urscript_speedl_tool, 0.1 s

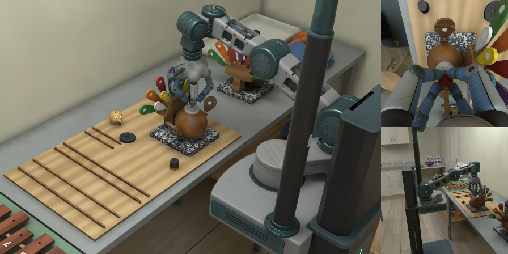R 61 937 1559, 6 99 12, -10 -11 99, 24, tips 0 -18 157, 21 0 157, 0 25 157, -22 0 157. Base. Camera 1114, 3 56 83, 100 -6 0

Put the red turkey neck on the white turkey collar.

speedl(in_tool([0.003, -0.001, 0.034, 0.00, 0.00, 0.00]), a=5)
rq_move(241)
set_thumb([0.000, 0.000, 0.000])
set_index([0.000, 0.000, 0.000])
set_middle([0.000, 0.000, 0.000])
set_ring([0.000, 0.000, 0.000])
set_base([0.000, 0.000, 0.00])
